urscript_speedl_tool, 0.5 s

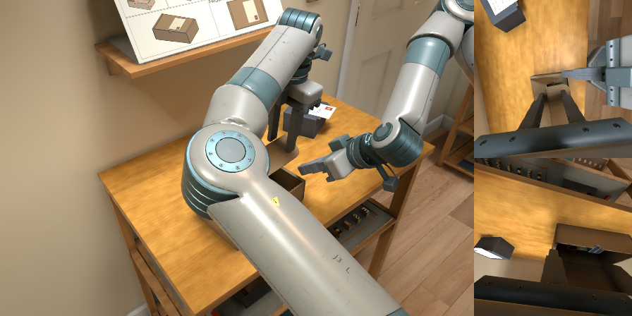R 149 564 662, -50 68 54, -73 1 -69, 0. L 87 480 665, -7 99 8, 69 10 -72, 43. Base. Camera 668, -2 62 78, 100 3 0

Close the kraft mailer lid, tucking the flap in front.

speedl(in_tool([-0.076, -0.069, 0.109, -0.84, -0.30, -0.83]), a=5) # right
rq_move(255) # right
speedl(in_tool([0.003, 0.000, 0.000, 0.00, 0.00, 0.00]), a=5) # left
rq_move(169) # left
set_base([0.000, 0.000, 0.000])
